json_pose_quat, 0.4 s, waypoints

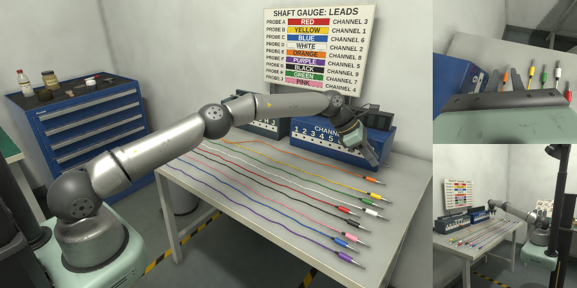R 757 -418 83, 20 -61 -76, -95 -32 0, 26. Base. Camera -68 -597 557, 60 64 -47, 70 -71 -7
{"arm": {"position": [0.757, -0.418, 0.083], "rotation": [0.201, 0.762, -0.549, 0.278], "gripper": 0.026}, "base": [0.000, 0.000, 0.000]}

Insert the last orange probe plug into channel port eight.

{"arm": {"position": [0.757, -0.422, 0.063], "rotation": [0.201, 0.762, -0.550, 0.277]}}
